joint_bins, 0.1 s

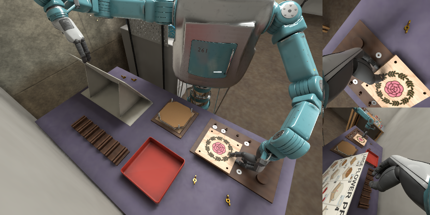R joints 115 93 -82 91 119 -92 -48, 380 -491 324, 0 0 -100, 61 79 0, 19, tips 15 30 124, 21 64 126, 4 64 125. L joints 58 28 -51 73 65 -92 99, 525 161 27, -30 -70 -65, -25 -60 76, 13, tips 15 -27 125, 15 -66 125, 6 -44 75. Torso joints 301. Base. Camera 830 -54 656, -61 -18 -77, -25 97 -3

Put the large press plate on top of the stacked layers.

128 128 128 128 128 128 128 50 128 128 128 128 128 128 128 128 128 127 126 129 126 131 128 127 32 128 128 128 128 128 128 128 128 128 128 128 128 128
